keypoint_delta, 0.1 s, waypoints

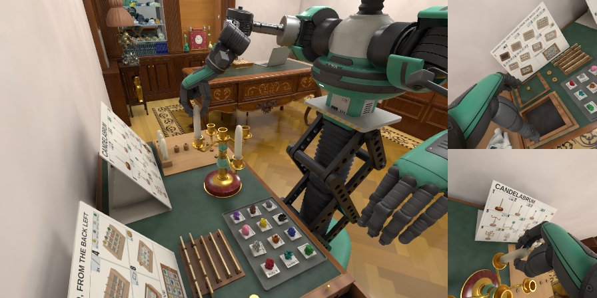R -81 263 622, -1 100 3, -99 -1 11, 18, tips 14 29 124, 24 61 126, 6 62 126, -10 42 56, -22 42 51. L 263 264 242, 0 100 -1, 91 0 40, 96, tips 15 12 123, 21 -106 124, 4 -106 125, -13 -107 122, -28 -104 102. Base. Camera 579, 0 53 85, 100 0 0

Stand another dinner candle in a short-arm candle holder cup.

R495480512507500500492500501t500495500i500507500m500506500r500500501l501499500 L501499500498501501498500501 B500500500
